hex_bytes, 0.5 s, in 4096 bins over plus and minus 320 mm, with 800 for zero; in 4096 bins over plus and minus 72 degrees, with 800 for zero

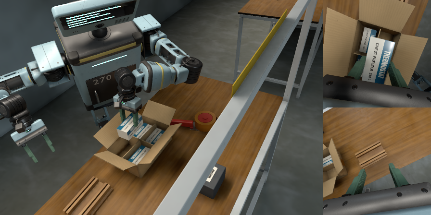R -513 713 620, 34 86 -37, -74 0 -68, 58. L -213 753 806, -8 99 -14, -86 0 51, 55. Base. Camera 967, -6 65 76, 100 10 0

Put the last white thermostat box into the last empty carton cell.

80080080080080080079E8AF8B394E7F880683A8A3800800800
